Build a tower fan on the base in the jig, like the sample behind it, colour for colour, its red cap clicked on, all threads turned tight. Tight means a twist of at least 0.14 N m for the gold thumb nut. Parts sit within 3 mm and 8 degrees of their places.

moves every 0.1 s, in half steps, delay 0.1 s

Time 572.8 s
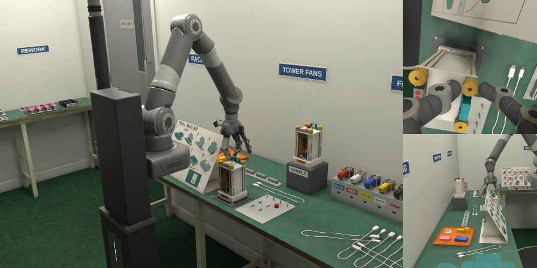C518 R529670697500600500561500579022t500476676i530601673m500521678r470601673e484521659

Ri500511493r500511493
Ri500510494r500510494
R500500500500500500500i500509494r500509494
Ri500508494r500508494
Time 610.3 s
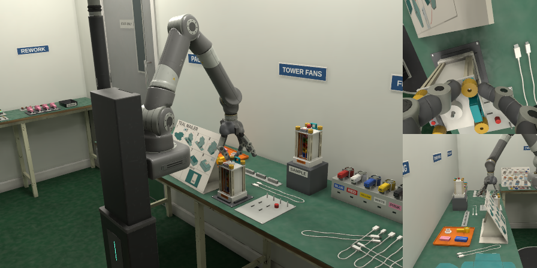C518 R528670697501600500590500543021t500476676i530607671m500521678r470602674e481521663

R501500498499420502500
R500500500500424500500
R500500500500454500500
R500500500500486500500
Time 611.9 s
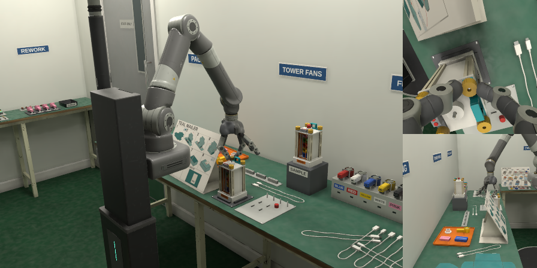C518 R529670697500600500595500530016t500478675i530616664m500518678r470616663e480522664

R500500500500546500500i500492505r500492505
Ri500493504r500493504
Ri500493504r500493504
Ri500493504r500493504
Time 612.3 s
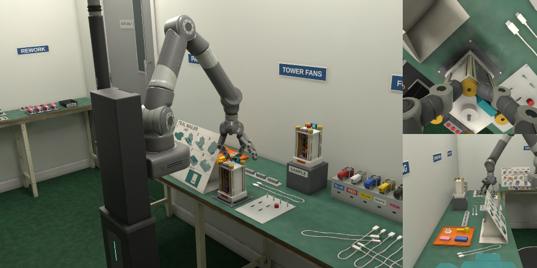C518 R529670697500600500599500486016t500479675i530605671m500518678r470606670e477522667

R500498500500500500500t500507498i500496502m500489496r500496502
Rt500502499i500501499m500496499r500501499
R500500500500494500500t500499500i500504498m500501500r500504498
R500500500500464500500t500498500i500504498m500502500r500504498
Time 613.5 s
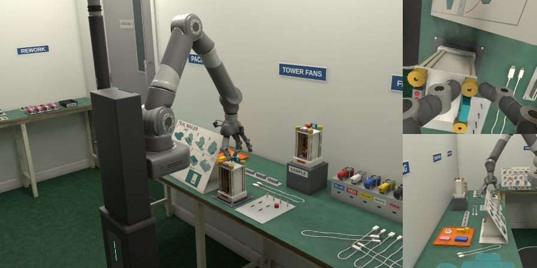C518 R528670697500600500567500575022t500476676i530606670m500522678r470607669e484521659

R500500500500486500500i500509494r500508495
Ri500507495r500506495
Ri500505496r500504496
Rt500504500i500503497m500495500r500503497
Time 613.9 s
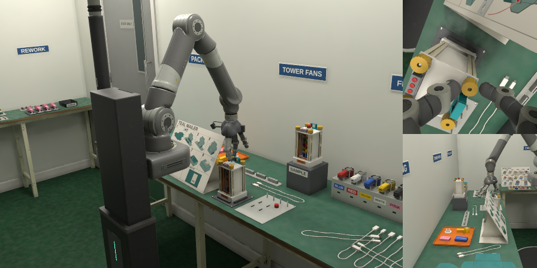C518 R529670697500600500543500590024t500475676i530622659m500523678r470621660e486521658

Rt500505500m500494500
R500500500500506500500
R500500500500534500500t500502499i500502498m500496498
R500500500500566500500t500505498i500499500m500491496r500496504
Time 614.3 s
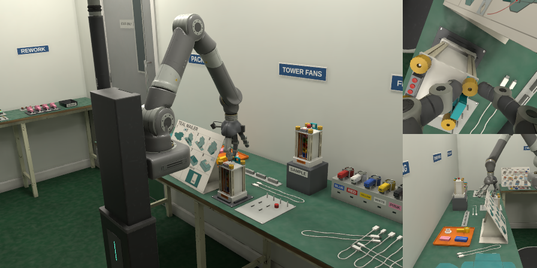C518 R529670697500600500545500589019t500478676i530622660m500520679r470624657e486521658

R500500500500580500500t500508497i500496504m500486494r500493506
R500500500500580500500t500508497i500493506r500493506
R500498500500580500500t500509497i500493505m500486495r500492506
R500498500500582500500i500493505r500492506
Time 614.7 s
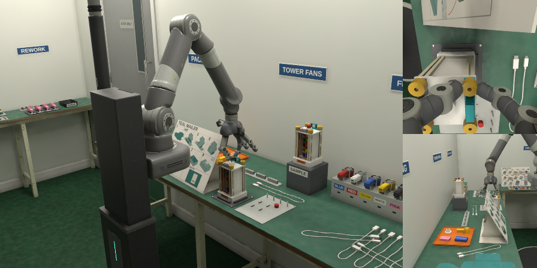C518 R529670697500600500586500552017t500478676i530616664m500518678r470619662e482521662

R500500500500582500500i500494504r500492506
R500498500500574500500i500493504r500492505
R500498500501544498500t500509497r500492505
R500500500501514498500i500494503r500492505
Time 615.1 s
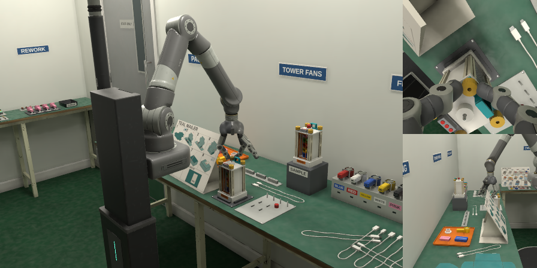C518 R529670697500600500600500493016t500479676i530608670m500518678r470609669e478522666

R500498500500502500500t500508497i500494503m500488496r500492504
Rt500507498i500493503m500490497
Rt500508497i500494503m500488495
Rt500506498m500490497r500498501
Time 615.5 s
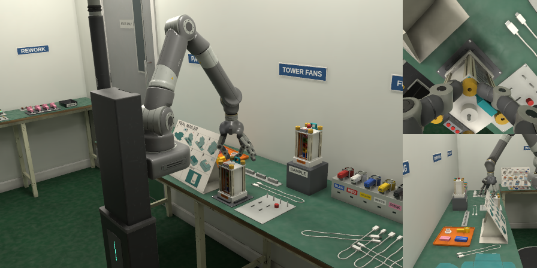C518 R529670697500600500599500486017t500479676i530600674m500519678r470599674e477522667

Rt500502499i500502499m500496499r500501500
R500500500500494500500t500499500i500504498m500501500
R498500499500464500500t500498500m500502500
R498500499500434500500t500497500m500503500
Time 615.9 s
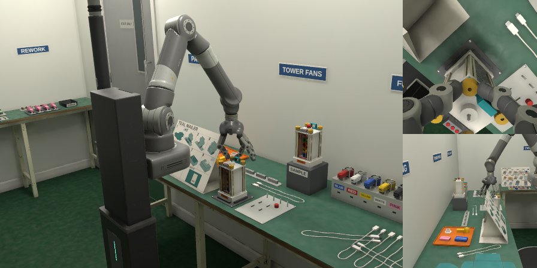C518 R529670697500600500599500488018t500478676i530599674m500519678r470599674e477522666

R500500500500422500500
R500498500499420502500t500499500
R500498500499420502500i500505498r500505497
R500500500500420500500i500514492r500514491e516498484
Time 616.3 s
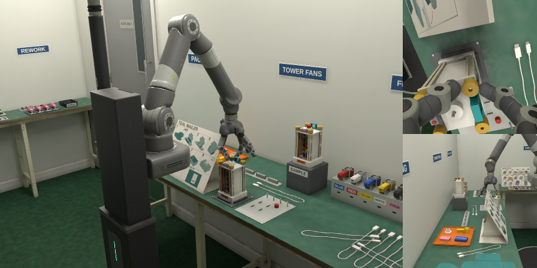C518 R528670697500600500590500543024t500476676i530601673m500522679r470600674e482521662

R500500500500418500500i500516489r500516490
R500500500500424500500r500516489
R500500500502454501500i500510492r500512491
Rt500499500i500508493r500508493
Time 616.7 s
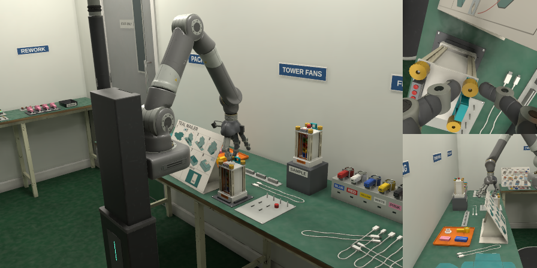C518 R528670697500600500549500587024t500476676i530616664m500522679r470616664e485521658

R500500500500500500500i500506495
Rr500503498
Rt500504500m500495499
Rt500505500
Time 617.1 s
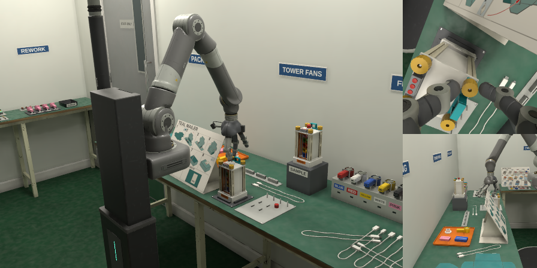C518 R528670697500600500543500590024t500475676i530624657m500522679r470624658e486521658

R500500500500506500500m500495500
R500500500500536500500t500501500m500497499
R500500500500566500500t500504498i500496504m500491497r500498501
R500500500500578500500t500508497i500493506m500486494r500494505
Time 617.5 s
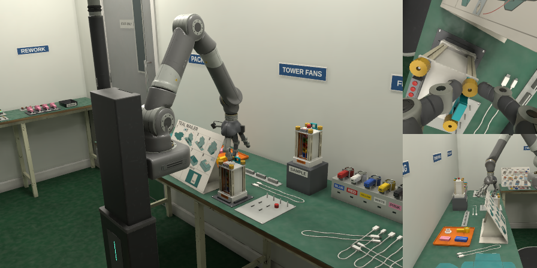C518 R529670697500600500554500584019t500478676i530625657m500520679r470624658e485521659

R501500498500580500500i500493506m500486494r500491507
R499500497500582500500t500509497i500492506m500485495r500493505
R498498499500582500500i500492506r500495504
R498498499500580500500i500492506r500498501
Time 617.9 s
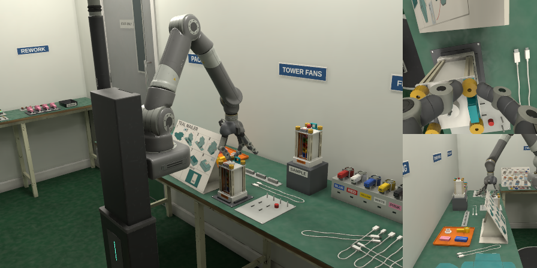C518 R529670697500600500593500537016t500479676i530617663m500518678r470611668e481521663

R500500500500574500500i500492505
R500500500500546500500i500492505
Ri500493504r500496503
Ri500493504r500494504
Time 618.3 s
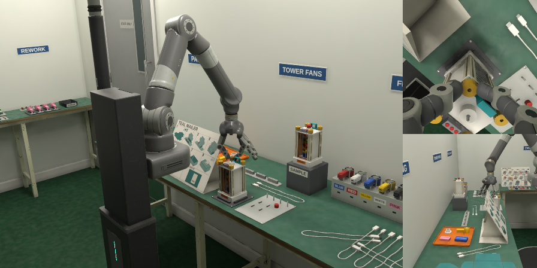C518 R529670697500600500599500487016t500479676i530607670m500518678r470608670e477522666

Ri500494503r500496503
R500498500500500500500t500507498i500497502m500489496r500501499
Rt500502499i500502499m500496499
R500500500500494500500t500499500i500504498m500501500
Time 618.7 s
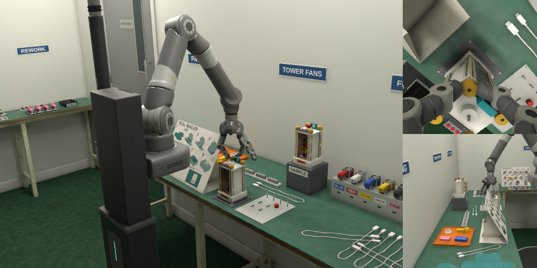C518 R529670697500600500599500486016t500479676i530600674m500518678r470605672e477522666

R500500500500464500500t500498500m500502500r500504497
R500500500500434500500t500497500m500503500e512496489
R501500498500422500500
R500500500500420500500r500506497
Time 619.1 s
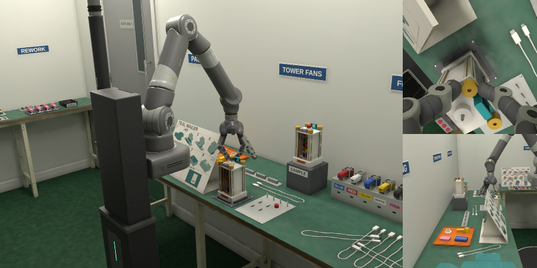C518 R529670697500600500599500513021t500476676i530604672m500521678r470601674e479522665

R500498500500418500500i500507495m500501500r500510494
R500498500500418500500i500513491r500514490
R501500498500420500500i500515490r500509493
R500500500500426500500i500513490r500509493
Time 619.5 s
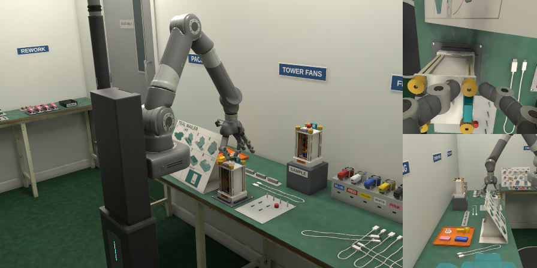C518 R528670697500600500572500569024t500475676i530610668m500522678r470610669e483521660

R500500500500454500500i500508493r500511491
Ri500505495
Rr500506495
Ri500502498
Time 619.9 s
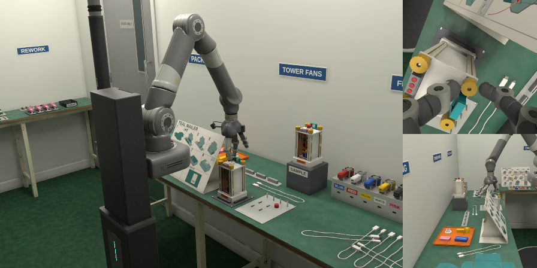C518 R529670697500600500543499590024t500475676i530622659m500522678r470622659e486520658

Rt500504500m500495500r500501499
Rt500505500
R500500500499506502500t500505500
R500500500499534502500t500502499i500500501m500496498
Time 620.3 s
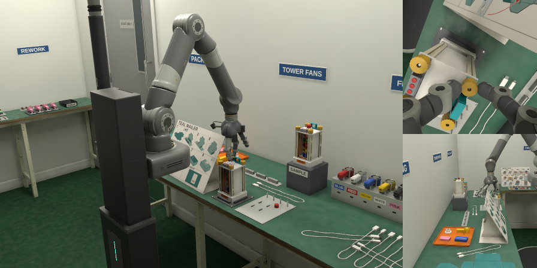C518 R529670697500600500543500590020t500477676i530624657m500520679r470624657e486521658

R500500500500566500500t500505498i500498502m500490496r500495504
R500500500500580500500t500508497i500493506m500485494r500493506
R498500499500582500500i500491508r500492506
R500500500500582500500t500510497i500491507m500485495r500492506
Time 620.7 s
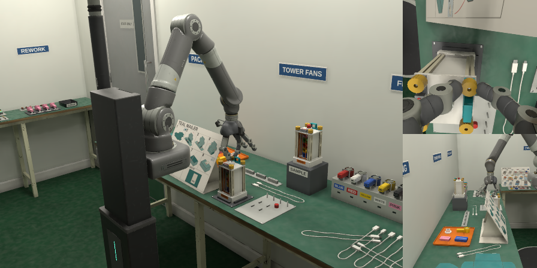C518 R529670697500600500576500564017t500478676i530620661m500518678r470621660e484521661

R500500500500580500500i500494504r500492506
R500500500500580500500i500495504r500492505
R500500500500574500500i500495503r500492505
R500500500498546499500i500495503r500492505
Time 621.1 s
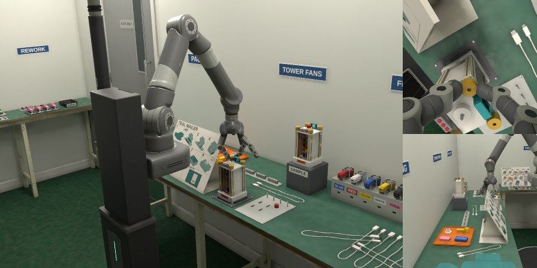C518 R529670697500600501600500500016t500478676i530610669m500518678r470609668e479522665

Rr500492505
Ri500496502m500485494r500492505
Ri500495502r500492504
Rt500507498i500497501m500489496r500496502
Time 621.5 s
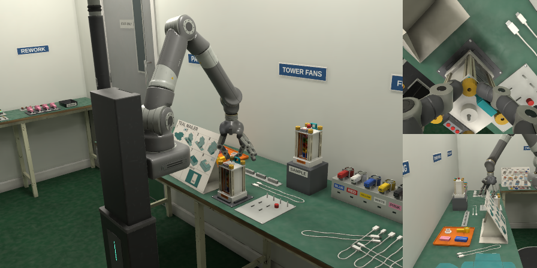C518 R529670697500600500599500486016t500479676i530604672m500518678r470600674e477522667

Rt500502499i500502499m500496499r500502499
R500500500502494501500t500499500i500504498m500501500r500505497
R500500500502466501500t500498500m500502500
R500500500500436500500t500497500m500503500
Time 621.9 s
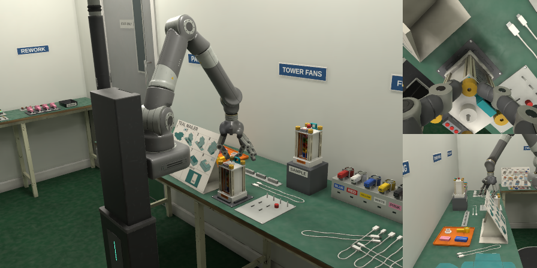C518 R529670697500600500600500492019t500477676i530604672m500519679r470601674e478522666

R500500500500420500500
R500498500500418500500
R500498500500420500500i500508495m500502500r500509495
R500500500500420500500i500514491r500513492
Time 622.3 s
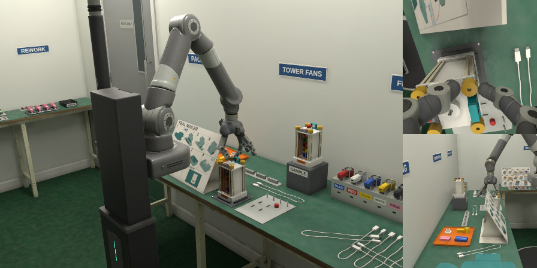C518 R529670697500600500587500550024t500475676i530605671m500522679r470602672e482521662

R500500500500418500500i500515489r500515490
R500500500500424500500i500511491r500513490e513500487
R501500498500456500500i500507494r500510492
R500500500500486500500
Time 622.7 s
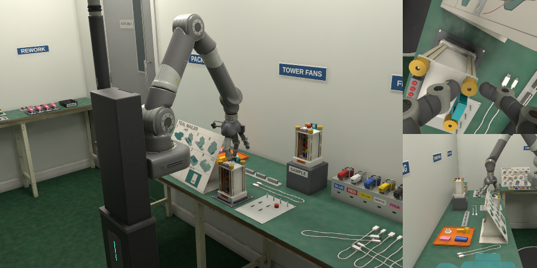C518 R529670697500600500545500589025t500475676i530621660m500523679r470619661e486521658

R500500500
Ri500501499r500502499
Rt500505500m500495500
Rm500494500
R500500500500506500500t500505500
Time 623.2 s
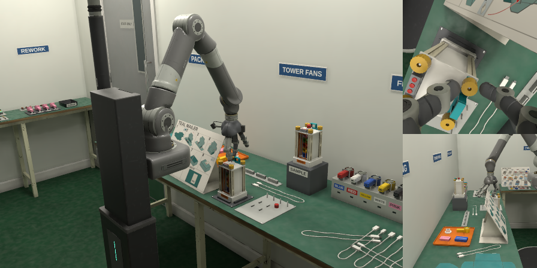C518 R529670697500600500543500590024t500475676i530624657m500522679r470625657e486521658

R500500500500536500500t500503499i500499501m500495498r500499501
R500500500500566500500t500506497i500493505m500490495r500496504
R500500500500580500500t500508496i500493506m500487494r500493506
R500500500500582500500i500492506r500491508
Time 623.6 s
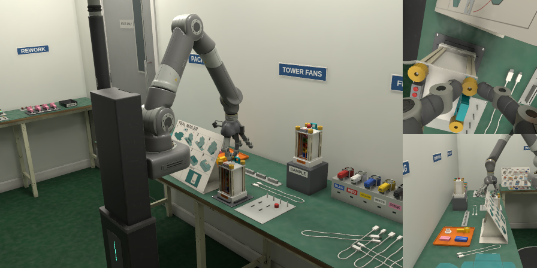C518 R529670697500600500560500580018t500478676i530624658m500519679r470624657e484521660

R500500500500580500500t500508497i500492506m500488495r500490507
R500498500500580500500t500509497i500492506m500487495r500492505
R500498500500582500500i500492505r500493505
R500498500500576500500i500492505r500492505
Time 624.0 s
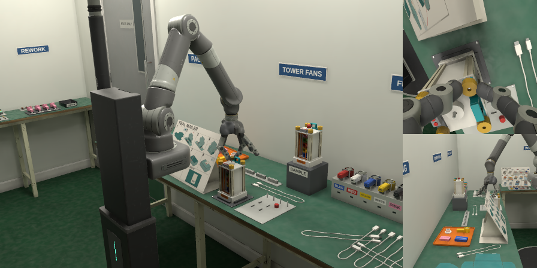C518 R529670697500600500597500522016t500478675i530612666m500518677r470611668e480522664

R500498500500546500500i500492505r500492505
Ri500492505r500496502
Ri500492504r500497502
Ri500494503r500497501
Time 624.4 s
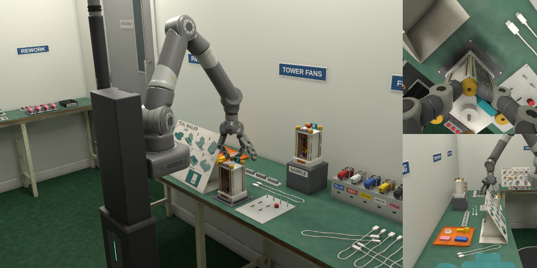C518 R529670697500600500599501486016t500478675i530603672m500518678r470603673e477522666

Rt500507498i500497501m500490497
Rt500502499i500502499m500497499r500500499
R500498500501494498500t500499500i500504498m500501500r500503499
R500500500501466498500t500498500m500502500r500503499
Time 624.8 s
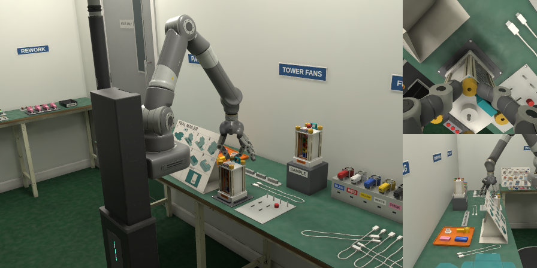C518 R529670697500600500599500487018t500478676i530599674m500519678r470601674e477522666

R500500500500434500500t500498500
R500500500499420502500
R500498500500420500500
R500498500500420500500i500508496m500501500r500507496
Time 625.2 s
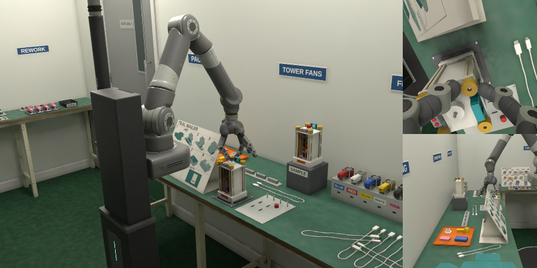C518 R529670697500600500593500536022t500476676i530601673m500521678r470603673e481521663

R498500499500418500500i500514491m500502500r500513491
R500502500500420500500i500514491r500512492
R500500500500426500500i500511492r500510492
R500498500500454500500i500509493r500508493
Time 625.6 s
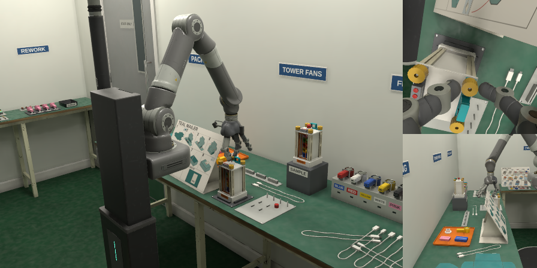C518 R529670697500600500561500579023t500476676i530613666m500522678r470614666e485521659

Ri500507494
hold
Ri500503497
Rt500504500i500502498m500496500r500508493
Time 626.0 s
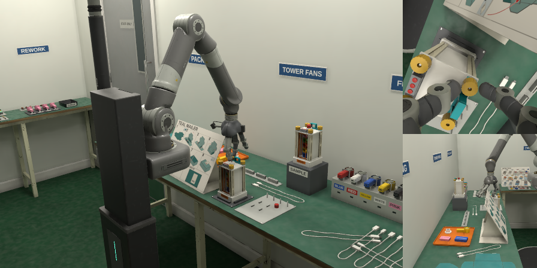C518 R529670697500600500543500590024t500476676i530623658m500522678r470616664e486521657

Rm500495500
R500502500500506500500t500504500m500495500r500508493
R500502500500534500500t500502499i500500501m500496498r500505496
R500500500500566500500t500505498i500495504m500491496r500500499
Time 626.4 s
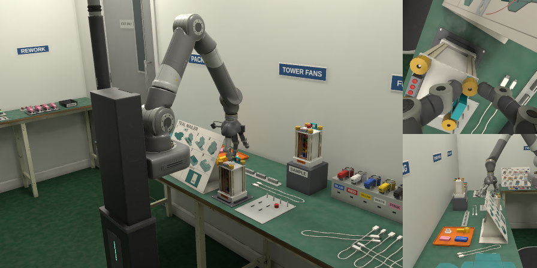C518 R529670697500600500549500587019t500478676i530624657m500520678r470621660e486521658

R500500500500578500500t500509496i500493506m500486494r500495504
R500500500500580500500i500492506m500487495r500492506e476504526
R500500500500582500500t500509497i500492506m500487495r500492506
R500500500500582500500i500492506r500492506
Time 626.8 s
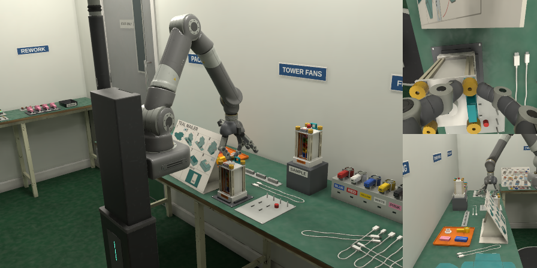C518 R529670697500600500590500544017t500479675i530617663m500519677r470616664e482521662

R500500500500580500500i500492505r500492505
R500500500500574500500i500492505r500492505
R500500500500546500500i500492505r500492505
Ri500492505r500492505
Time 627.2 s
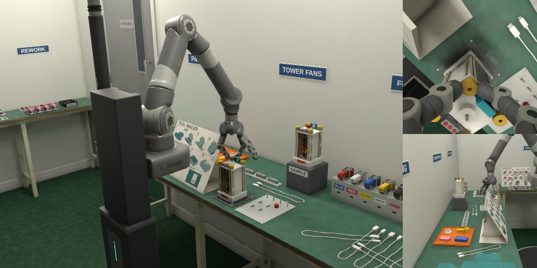C518 R528670697500600500599500489017t500479675i530607669m500519677r470606670e478522666

Ri500492505r500492504
Ri500492504r500495502
Rt500506498i500496502m500490497r500499501
R502498501t500502499i500502499m500497499r500503499
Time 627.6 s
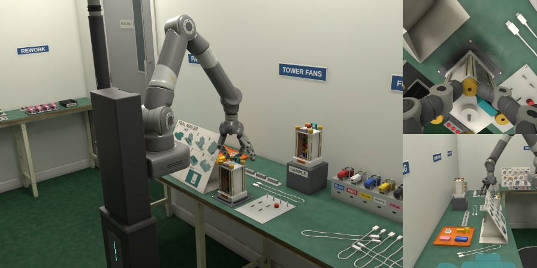C518 R528670697500600500599500486017t500479675i530598675m500519677r470598675e477522667

R502498501500494500500t500499500i500505497m500501500r500503499
R500500500500466500500t500498500m500502500
R500500500500434500500
R500500500500420500500
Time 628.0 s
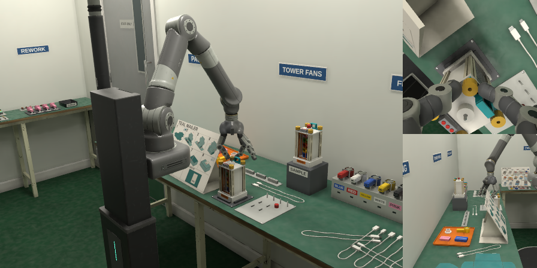C518 R529670697500600500600500498020t500477675i530601673m500521678r470601674e478522666

R500500500500418500500
R500498500500420500500
R500498500500420500500
R500500500500420500500
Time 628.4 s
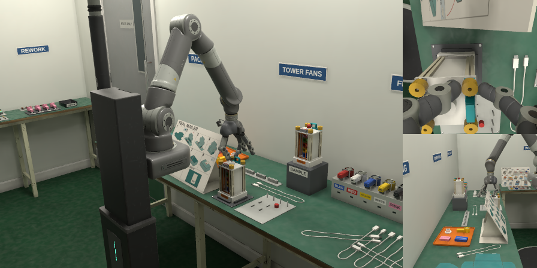C518 R529670697500600500578500563021t500476675i530602672m500521678r470601674e483521661

R500500500500426500500i500507496r500508495
R500500500500454500500t500499500i500514492m500501500r500513492
Ri500511493r500512492
Ri500507495r500507495
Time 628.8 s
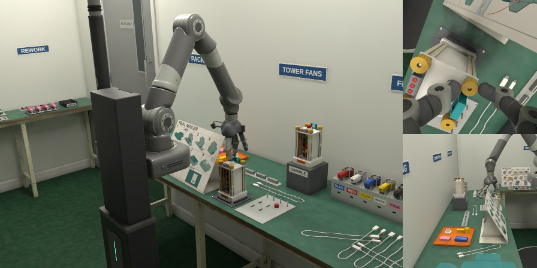C518 R529670697500600500543500590022t500476675i530612667m500521678r470611668e486521658

R500500500500500500500i500506495r500505496
Ri500508494
Ri500507494m500501500
Rt500503500i500506495m500497500r500510491
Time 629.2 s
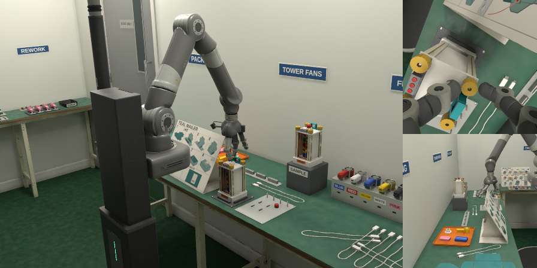C518 R529670697500600500543500590023t500476675i530620661m500522678r470615665e486521658

Rt500504500m500496500
R499500497500508500500
R499500497500536500500t500501500m500499500
R500500500500566500500t500503498i500496503m500493497r500503497
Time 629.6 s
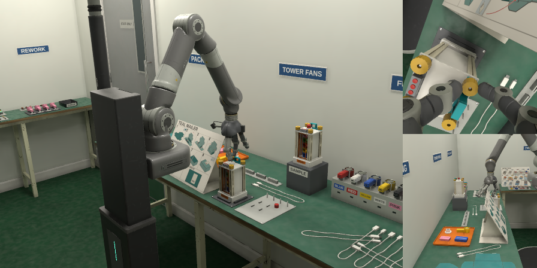C518 R529670697500600500549500587019t500478676i530625657m500521678r470619662e486520658

R500502500500578500500t500506498i500493506m500487495r500499501
R500502500500580500500t500507497i500493506m500486494r500495504
R500500500500582500500t500508497i500492506m500487495r500494504
R500500500500582500500i500492506r500494505
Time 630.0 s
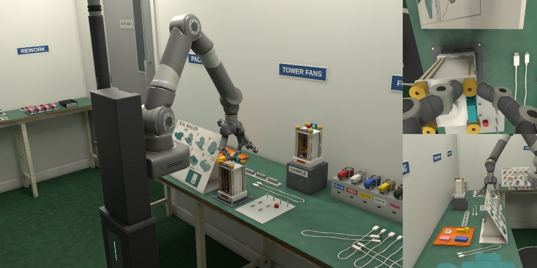C518 R529670697500600500589500545016t500479675i530618662m500519677r470615665e482521662

R500498500500580500500i500492505r500493504
R500498500500574500500i500492505r500492505e474506521
R500500500500546500500i500492505r500493505
Ri500492505r500492504
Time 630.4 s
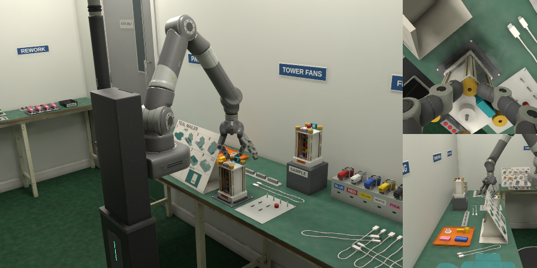C518 R529670697500600500599500489016t500479675i530608669m500519677r470606671e478522666

Ri500492505r500496502
Ri500491504r500500499
Rt500506498i500495502m500490497r500500499
Rt500502499i500502499m500497499r500499501
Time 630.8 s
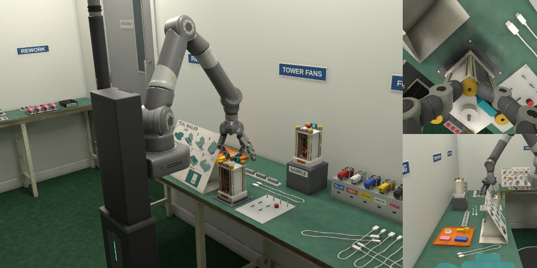C518 R529670697500600500599500487016t500479675i530598675m500519677r470602673e477523667

R499498497500494500500t500499500i500506497m500501500r500499501
R499498497500466500500t500499500m500501500
R500500500500436500500t500499500
R500500500500422500500
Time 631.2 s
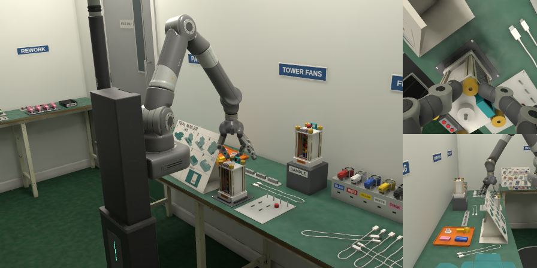C518 R528670696500600500600500505020t500478675i530602672m500521678r470601674e478522666

R500500500500418500500
R500500500500418500500m500499499
R500500500500418500500
R500500500500420500500m500498499
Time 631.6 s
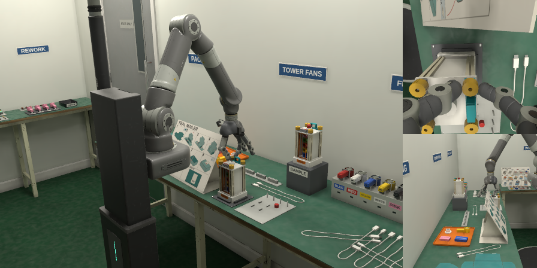C518 R529670697500600500578500563021t500477675i530603672m500521677r470601674e482521661

R501500498500426500500
R501500498500454500500
hold
hold
